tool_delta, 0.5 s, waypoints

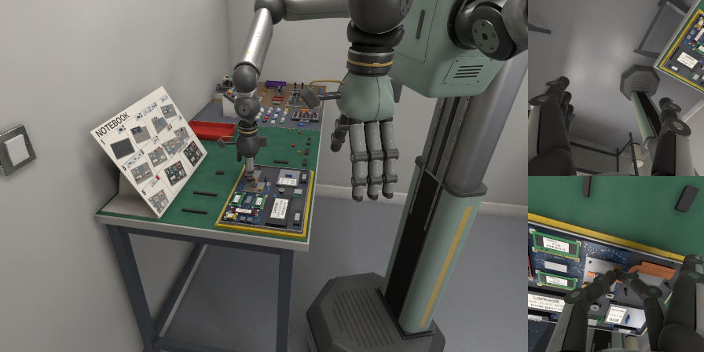R -48 566 939, 0 100 0, -15 0 99, 0, tips 0 -8 145, 23 96 135, 0 6 147, -23 96 135. L 144 261 466, 0 100 0, -17 0 98, 126, tips 0 76 145, 23 -74 147, 0 -74 147, -23 -74 147. Base. Camera 620, 0 52 85, 100 0 0

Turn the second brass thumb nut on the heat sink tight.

R499501514500500537500t500504499i500501500m500495498r500496503 L500500500500500500500 B500500500
